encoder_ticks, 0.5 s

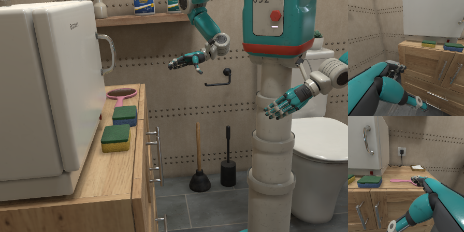R joints -47 66 -42 128 112 89 6, 136 -255 901, 78 13 -62, 29 -94 17, 63, tips 9 -25 70, 14 86 73, 2 87 71, -8 87 69, -20 81 57. L joints -27 48 -27 116 36 -5 49, 200 85 862, 6 -78 -62, -100 -6 -3, 63, tips 10 8 81, 14 -69 82, 3 -70 83, -8 -70 80, -19 -69 68. Torso joints 435. Camera 944 417 1154, -69 -62 -36, -65 76 -6
1512,2801,1565,3503,3322,3058,2120,63,9,-25,70,14,86,73,2,87,71,-8,87,69,-20,81,57,1739,2593,1742,3368,2456,1995,2603,63,10,8,81,14,-69,82,3,-70,83,-8,-70,80,-19,-69,68,435

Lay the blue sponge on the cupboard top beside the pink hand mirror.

1554,2854,1595,3455,3373,2959,2170,63,10,-18,75,14,82,74,2,84,74,-8,84,71,-20,80,57,1740,2592,1741,3367,2456,1996,2603,63,10,8,81,14,-69,82,3,-70,83,-8,-70,80,-19,-69,68,435
